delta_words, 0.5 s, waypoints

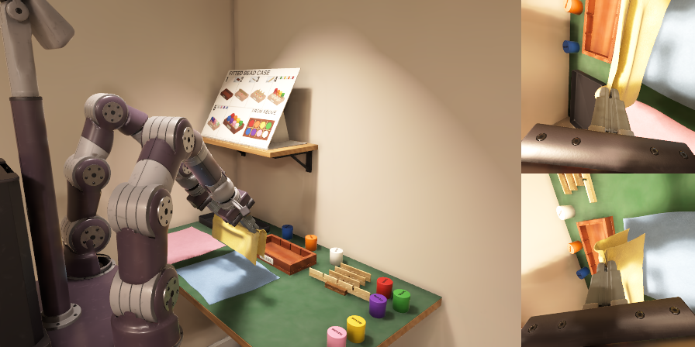R -27 439 1089, 47 79 39, -61 61 -51, 2. L -140 438 1225, 47 78 41, -60 62 -50, 2. Base. Camera 613, 0 24 97, 100 0 0

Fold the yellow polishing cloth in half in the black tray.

R right 1 down 1 near 2 tipaway 0 close 2 L right 0 tipaway 0 close 2 B500500500
